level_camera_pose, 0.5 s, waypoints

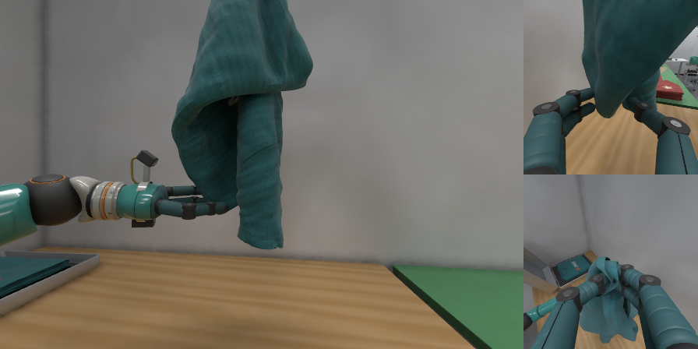R 4 -426 309, -65 41 64, 67 -8 73, 0, tips 0 -6 146, 12 5 148, -12 3 146. L -80 51 338, 96 6 29, 28 10 -95, 44, tips 0 31 145, 12 -30 146, -12 -30 146. Base. Head -14 0. Camera 319, 0 0 100, 100 0 0
R501393327435541564567492573000t500500500i500500500m500500500 L480513335596506529528510405044t500500500i500500500m500500500 B500500500 E500500

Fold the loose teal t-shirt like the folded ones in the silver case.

Rt500532479i500472483m500477486 L480512335596506529528510405030t500492500i500508500m500508500 E501500
